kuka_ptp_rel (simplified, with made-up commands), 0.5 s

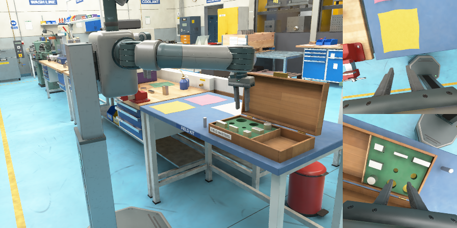R joints 86 43 -94 101 81 -81 40, 636 -237 142, 9 1 -100, -31 95 -2, 45. L joints 100 89 -91 137 -84 96 -123, 360 440 248, 0 0 -100, 15 -99 0, 41. Torso joints 799. Base. Camera -264 -1387 566, 38 88 -30, 91 -41 -5

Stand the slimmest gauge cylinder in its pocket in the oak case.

R: PTP_REL {A1 0.31, A2 -7.16, A3 -0.77, A4 6.96, A5 1.03, A6 -1.86, A7 6.69}
